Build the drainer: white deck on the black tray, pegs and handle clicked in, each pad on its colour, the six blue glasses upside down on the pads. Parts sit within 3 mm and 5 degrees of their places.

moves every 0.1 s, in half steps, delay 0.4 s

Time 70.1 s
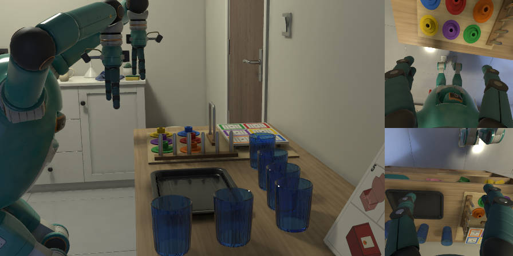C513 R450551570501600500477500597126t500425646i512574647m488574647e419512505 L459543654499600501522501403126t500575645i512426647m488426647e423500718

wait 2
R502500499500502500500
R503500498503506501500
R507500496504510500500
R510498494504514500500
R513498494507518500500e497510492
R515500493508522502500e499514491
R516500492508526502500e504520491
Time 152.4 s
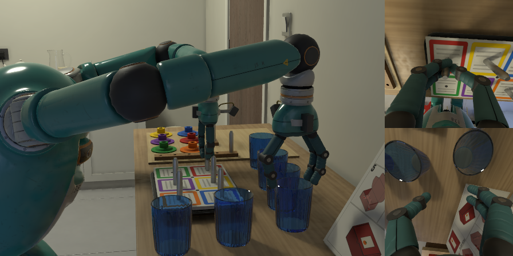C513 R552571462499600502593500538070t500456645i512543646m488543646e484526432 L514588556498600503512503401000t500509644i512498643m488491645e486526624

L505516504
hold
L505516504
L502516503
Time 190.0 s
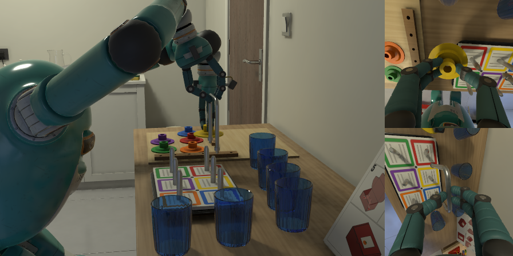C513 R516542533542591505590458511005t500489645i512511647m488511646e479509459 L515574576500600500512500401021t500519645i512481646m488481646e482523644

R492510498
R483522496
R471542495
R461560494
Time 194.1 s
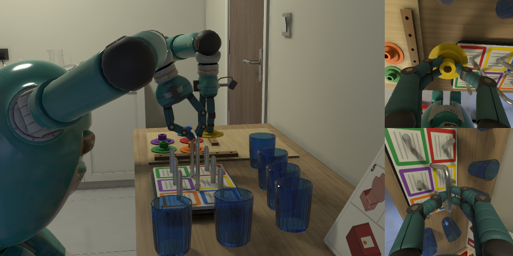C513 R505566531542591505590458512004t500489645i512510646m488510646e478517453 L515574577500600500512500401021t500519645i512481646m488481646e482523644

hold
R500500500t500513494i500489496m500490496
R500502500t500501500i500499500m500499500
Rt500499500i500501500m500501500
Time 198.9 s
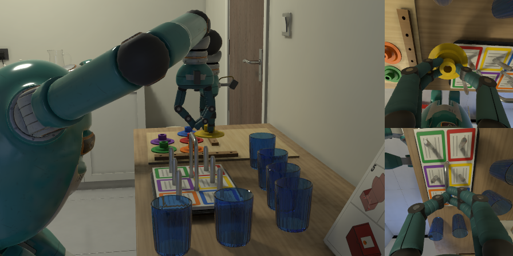C513 R506559529500600500599500513010t500486644i512513646m488513646e482516459 L516572571500600500512500401019t500518645i512482646m488482646e484523638

R535524398e452518450 L514506394
R534530396i500499500e451514455 L512508410
R533534399499502498500t500501500m500499500 L508510431
R531536407 L506508456
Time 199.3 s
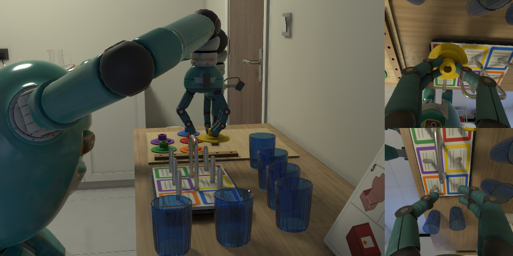C513 R512560513500600500599500513037t500472645i512526647m488526647e477518451 L518571552500600501512501401019t500518645i512482646m488482646e486522622

R527534419t500501500 L502504477498500501500
R521528439 L502502492
R515520460
R507510481 L501500502499500498500
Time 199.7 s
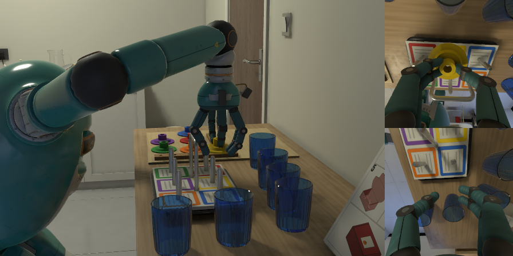C513 R520567489500600501599500512036t500473646i512526647m488526647e465523440 L521573534500600501512501401019t500518645i512482646m488482646e483525598

hold
R500500500
hold
hold
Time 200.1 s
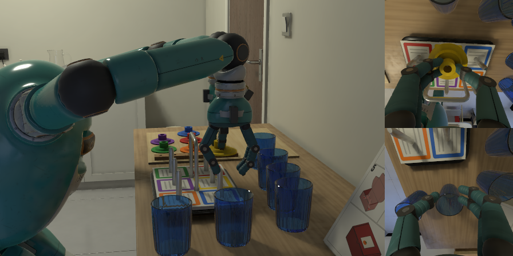C513 R523572479500600500599500512035t500473646i512526647m488525647e462525438 L521574533500600500512500401019t500518645i512482646m488482646e482525596

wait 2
L497500499t500479490i500517493m500517493
L494502499t500482493i500515495m500515495
L491502496502500499500t500484494i500513495m500513495
L489502497t500486495i500512496m500512496
L483504496502500496500t500487495i500511496m500511496
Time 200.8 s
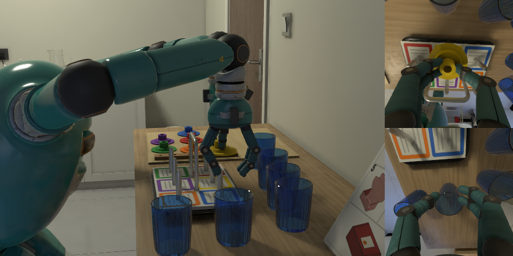C513 R523572479500600500599500512035t500473646i512526647m488525647e462525438 L521574533500600500512500401019t500518645i512482646m488482646e482525597

L483508496m500510496
L486512497502500499500t500488496i500510497m500510497
L490518499502500499500
L494530499m500509497
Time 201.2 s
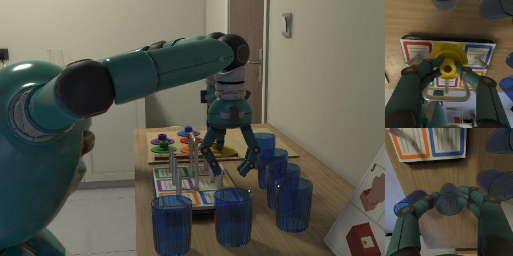C513 R523572479500600500599500512035t500473646i512526647m488525647e462525438 L519574532501600501512501401020t500519645i512482646m488482646e483525598

L499542498t500488496i500509497
L500554500
L500558500t500489496
L500552500
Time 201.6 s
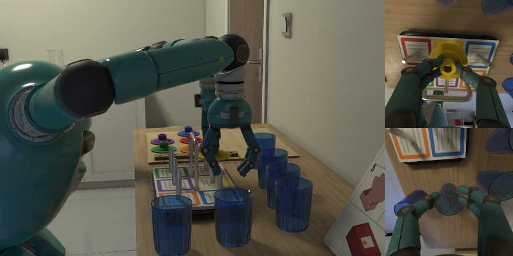C513 R523572479500600500599500512035t500473646i512526647m488525647e462525438 L516577532503600502512502401021t500519645i512482646m488482646e483526599

L500542500t500491497i500507498m500507498
L500528500t500497499i500502499m500502499
L500514500t500501500i500499500m500499500
L500498500t500502500i500498500m500498500
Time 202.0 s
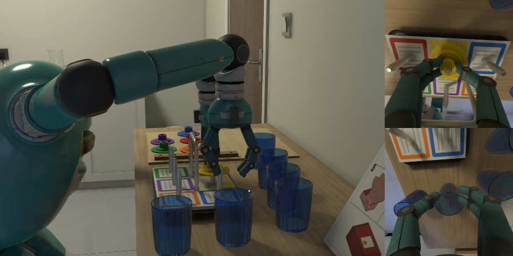C513 R523572479500600500599500512035t500473646i512526647m488525647e462525438 L516589532503600502512502401021t500519646i512481646m488482646e485532600

R499500503 L500488500t500503500i500497500m500497500
R499496513 L500470500t500504500i500496500m500496500
R497494525 L500454500t500506500i500494500m500494500
R493488549 L500440507
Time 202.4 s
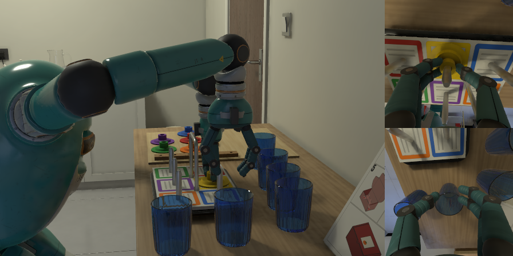C513 R523572479500600500599500512035t500473646i512526647m488525647e462525438 L516594532503600502512502401023t500521646i512480647m488480646e485534600

R491484572 L497434518500498500500
R489478595e543484534 L496438538500494500500
R486476606e549478545 L495452560500490500500t500499500i500501500
R487476610 L491474584500486500500m500501500
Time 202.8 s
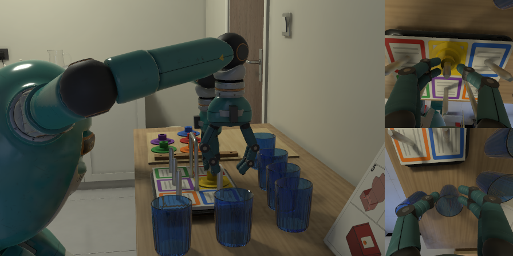C513 R523571483500600500599500512035t500473646i512526647m488525647e465524439 L516587532503600502512502401034t500526646i512475647m488475646e485529600

R487478610 L489490602498484501500e506486607
R487482610501500502500 L489498611498482501500e498490617
R486486613 L489502613499482503500e490494615
R486494613 L489504613501482502500
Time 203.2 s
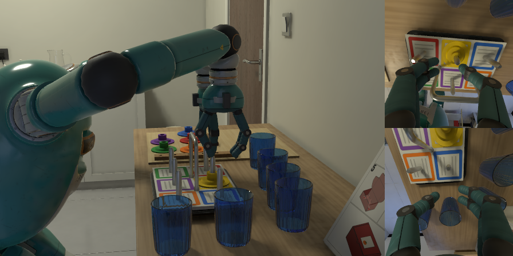C513 R520567501500600500599500513035t500473646i512526647m488525647e472522445 L515575539503600502516501401037t500528646i512473647m488473646e485524608

R485500611 L489504613501482502500
R487508610 L488504612500482500500
R487512610e538492587 L489506611500482500500
R486520608e533494590 L490506612499482503500
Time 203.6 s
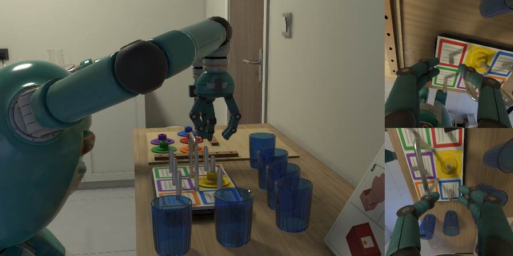C513 R517563525500600500599500512035t500473646i512526647m488525647e484518459 L513574562503600501529500404035t500527646i512474647m488474646e484522632

R486528608e529500591 L489506613499482503500
R487534607e525506593 L488506612500482500500
R486534606 L488510612500482500500
R486534606 L489512611501482502500
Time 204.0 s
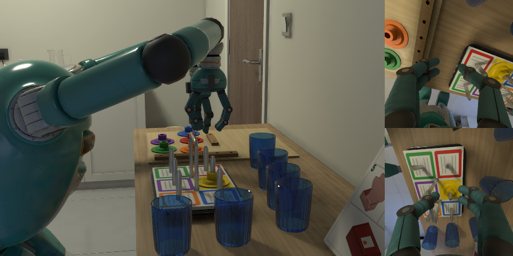C513 R514564551500600500599500512035t500473646i512526647m488525647e495516482 L510575589502600501543500410035t500527646i512474647m488474646e475523659

R486534606 L489514611501482502500
R487534607 L489514611501482502500e428504562
R487534607 L488516612500482500500
R486534606e484516602 L489518611500482500500
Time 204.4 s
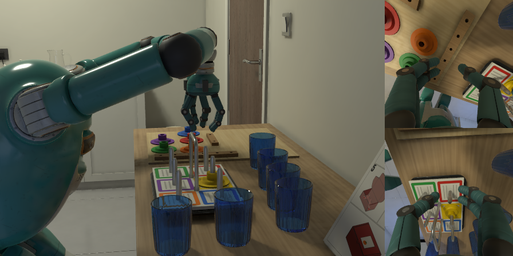C513 R511571575500600500599500513035t500473646i512526647m488525647e499518504 L507577614502600500555499416035t500527646i512474647m488474646e462525677

R486534606 L489522611501482502500
R486532606 L489522611501482502500
R487534603 L489522606500482500500
R489528587 L490520594500484500500
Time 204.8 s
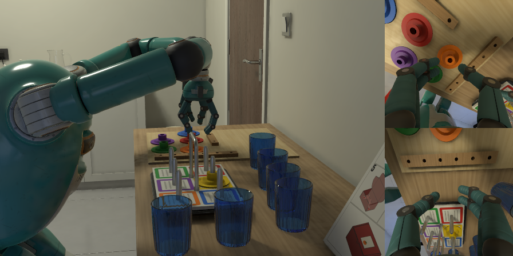C513 R508579598500600500599500512035t500473646i512526647m488525647e498522526 L505581638501600500566499425035t500527646i512474647m488474646e447527689

R492522569 L492518578500488500500
R496514543 L494514554500492500500
R498508523 L496508531500494500500
L500502512
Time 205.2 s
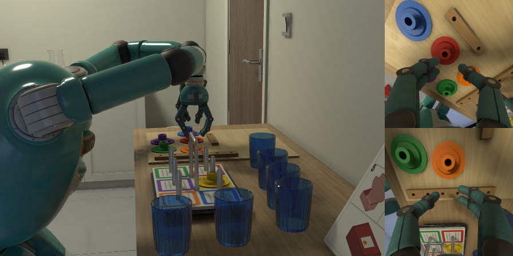C513 R505586620500600499599500513035t500473646i512526647m488525647e490529549 L502585661500600500575500434035t500527646i512474647m488474646e434529695

R501500502
L500500500
hold
hold
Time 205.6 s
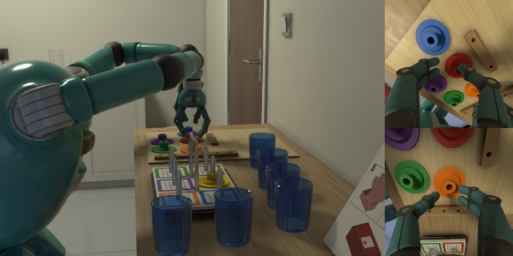C513 R503589628500600500599500513035t500473646i512526647m488525647e486532555 L501588671500600499579500439035t500527646i512474647m488474646e430529697

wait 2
R500504500
R498510501
R498520501
R499528503t500505500i500496500m500496500e498508501
R498532501i500495500m500495500
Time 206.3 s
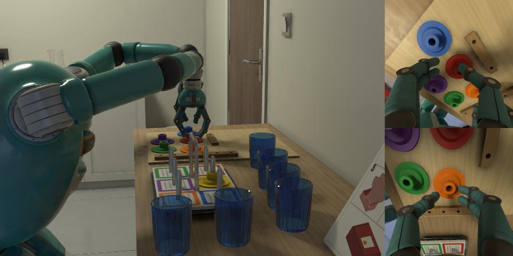C513 R504589628500600500599500513035t500473646i512526647m488525647e486532555 L501588671500600500579500439035t500527646i512474647m488474646e430529697

R498530501t500505500i500495500m500495500
R500522500t500505500i500495500m500495500
R500512500t500505500i500495500m500495500
Rt500501500i500499500m500495500
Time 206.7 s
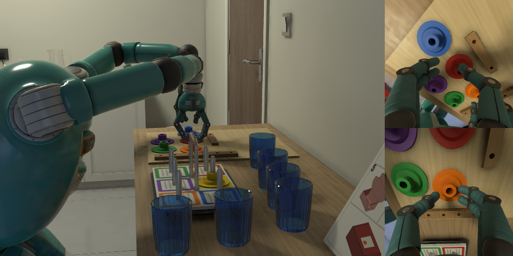C513 R504593628500600500599500513031t500476646i512524647m488524647e486534556 L501588671500600500579500439035t500527646i512474647m488474646e430529697

R500502500t500503499i500498499m500498499
Rt500508497i500494498m500495498
R500500500t500512495i500491497m500493497 L501500497
R500492500t500513495i500490497m500492497 L501500487
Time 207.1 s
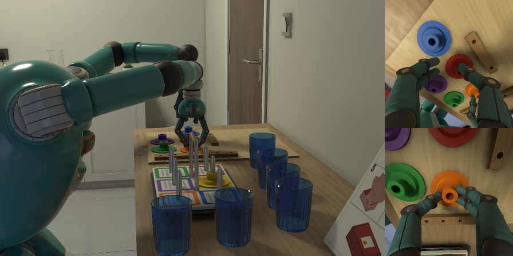C513 R503597629500600500599500513023t500480646i512520647m488519647e486536556 L501588671500600500579500439035t500527646i512474647m488474646e430529697

R501482497 L504498476
R499470487m500492497 L506500461
R498462471 L507502451e524492490
R497456447 L506504454e522494491
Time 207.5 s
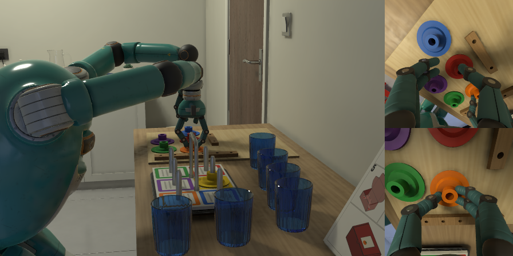C513 R503597628500600500599500513021t500481645i512520647m488518646e486535556 L501588671500600500579500439035t500527646i512474647m488474646e431529697

R495454425 L504504465
R495452409e538456407 L503504482
R492452401e530454398
R493452398 L500500500
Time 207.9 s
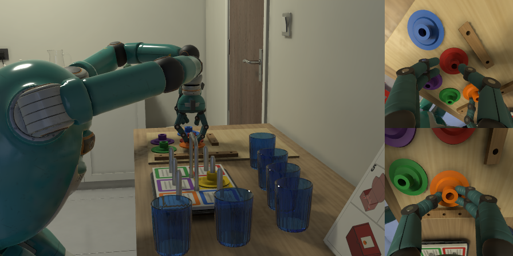C513 R503591624500600500599500513020t500481645i512519647m488518646e490530548 L503588662500600500579500439035t500527646i512474647m488474646e435528695

R493452398
R494452397
R493452396
R492454397e494472400
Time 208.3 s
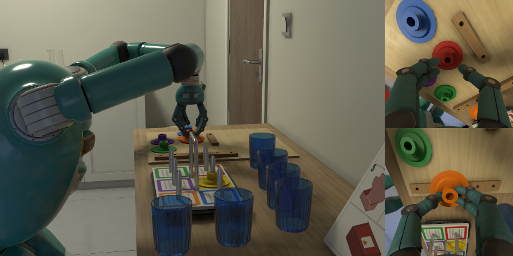C513 R502580604501600501599499513020t500481645i512519647m488518646e498521526 L503589659500600500579500439035t500527646i512474647m488474646e437529695

R493454398e486472403
R494454397e480478404
R493456396e475486404
R492462394e470492403
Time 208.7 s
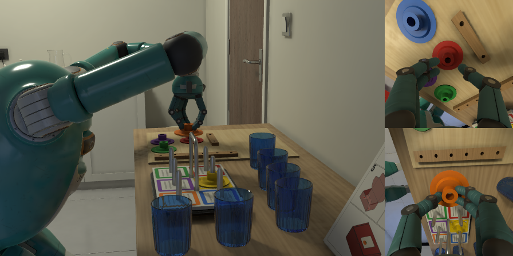C513 R500570582501600501599499512020t500481645i512519647m488518646e498515504 L503589659500600500579500439035t500527646i512474647m488474646e437529695

R492470394e464498402
R493482391e460506402
R492492389e453510402
R492498389
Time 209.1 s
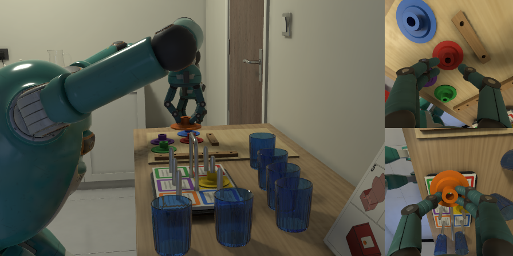C513 R499562563500600501599499512020t500481645i512519647m488518646e495512488 L503589659500600500579500439035t500527646i512474647m488474646e437529695

R492498389
R492500389
R492500394
R494500412
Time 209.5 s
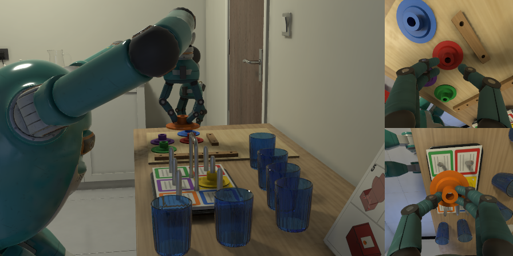C513 R497558536500600501599500513020t500481645i512519647m488517646e483514461 L503588659500600500579500439035t500527646i512474647m488474646e437528695

R497500431
R499500458
R499500479
R500500493
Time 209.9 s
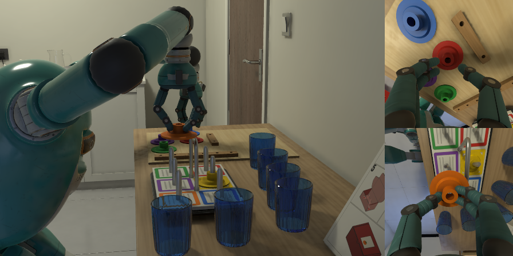C513 R495557513500600501599500512020t500481645i512519647m488517646e468519444 L503589659500600500579500439035t500527646i512474647m488474646e437528695

hold
R500500500
hold
hold
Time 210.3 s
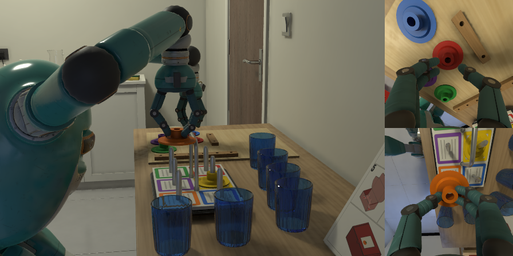C513 R495558505500600500599500513020t500481645i512519647m488517646e463520440 L503589659500600500579500439035t500527646i512474647m488474646e437528695

R500512500 L500508500
R500526500 L500518500
R500544500 L499530498
R501554502 L499538498t500495500i500504500m500503500
R500552500 L500538500i500505500m500504500
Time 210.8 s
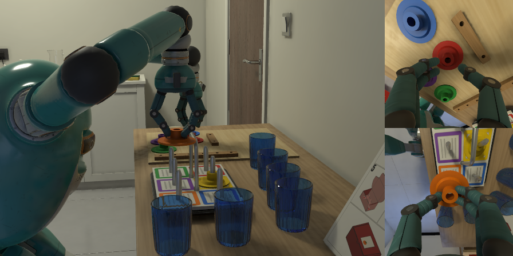C513 R495559505500600500599500513020t500481645i512519647m488517646e463520440 L503589659500600500579500439035t500527646i512474647m488474646e437529695

R500540500t500511496i500489496 L500532500t500494500i500505500m500504500
R500522500 L500520500t500494500i500505500m500504500
L500510500t500494500i500505500m500504500
Lt500500499i500501500m500504501
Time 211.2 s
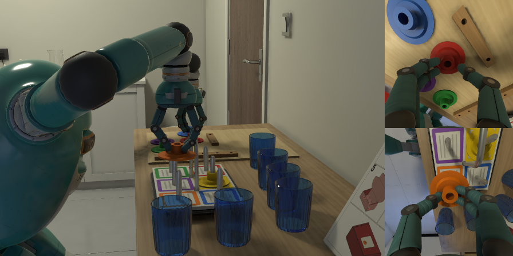C513 R495569505500600500599500513020t500481645i512519647m488517646e463522439 L503596659500600500579500439029t500523646i512477647m488476646e437531695

R500500500 Lt500497499i500502499m500501500
Lt500492497i500506498m500504498
L500498500t500487495i500509497m500506497
L500490500t500487495i500510497m500508497
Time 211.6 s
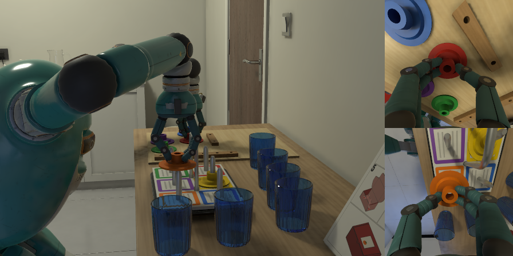C513 R495572505500600500599500513020t500481645i512519646m488517646e462523438 L503599658500600500579500439023t500520646i512480647m488480647e438531695

L501480497
L502470485
L502462466
L505460440
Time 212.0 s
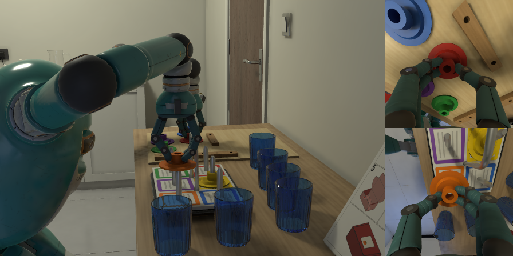C513 R495572505500600500599500513020t500481645i512519646m488517646e462523438 L503599658500600500579500439021t500518645i512480647m488480646e438531695

L508460419
L510462404e559486465
L510464397e563482458
L510466392
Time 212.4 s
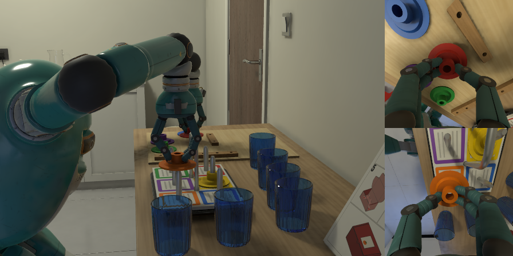C513 R495572505500600500599500513020t500481645i512519646m488517646e462523438 L503591651500600500579500439021t500518645i512480647m488480646e441530693

L510470392
L512472391
L511474389
L511476389e562482423
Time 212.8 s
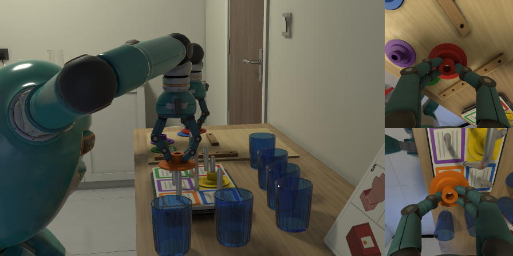C513 R495572505500600500599500513020t500481645i512519646m488517646e462523438 L506583630500600500579500439021t500518645i512480647m488480646e454527685

L511480389498500501500e554478421
L511482389
L512484388
L511484387
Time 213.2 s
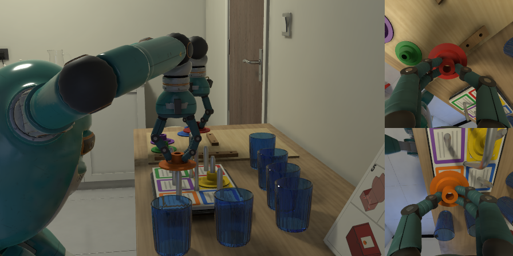C513 R495572505500600500599500513020t500481645i512519646m488517646e462523438 L508578606500600501579500439021t500518645i512480647m488480646e469524670

L511486389
L510490392
L508496400
L508502419
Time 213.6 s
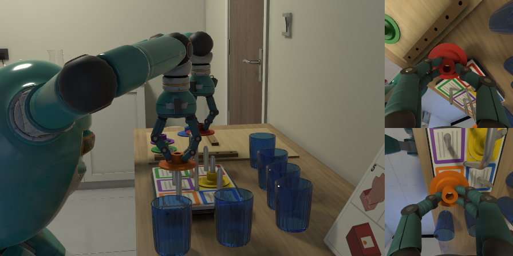C513 R495572505500600500599500513020t500481645i512519646m488517646e462523438 L511574582499600500579501439021t500518645i512480647m488480646e479521650

L506506442
L503504467
L501502487
L501500497
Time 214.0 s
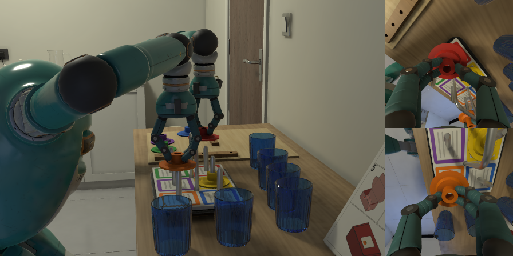C513 R495572505500600500599500513020t500481645i512519646m488517646e462523438 L513573561500600500579501439021t500518645i512480647m488480646e484520630

hold
hold
Lt500489497m500509497
hold
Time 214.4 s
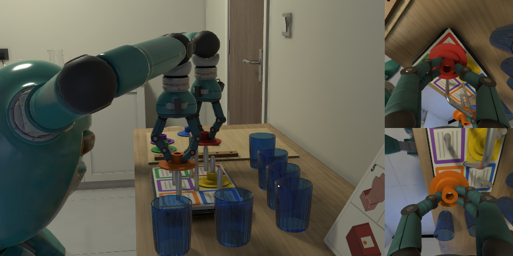C513 R495572505500600500599500513020t500481645i512519646m488517646e462523438 L513574556500600500579500439021t500518645i512480647m488480646e485521626

hold
R500502500
R500504500502500499500 L502502499502500499500
R500508500 L502506499504500500500
R501512497502500496500 L501510497504500500500
R501520497 L501518497504500500500
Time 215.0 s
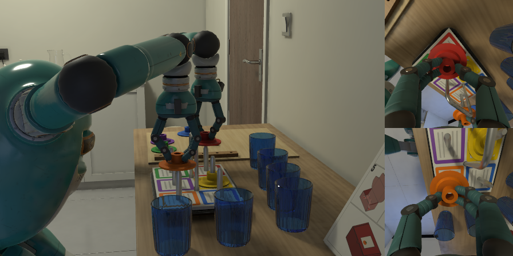C513 R495572505500600500599500513020t500481645i512519646m488517646e462523438 L513574556500600500579500439021t500518646i512480647m488480646e485521626

R500528500 L502526499
R500540500 L502540499502500499500
R500552500 L500550500
R500556500 L500556500e507524503
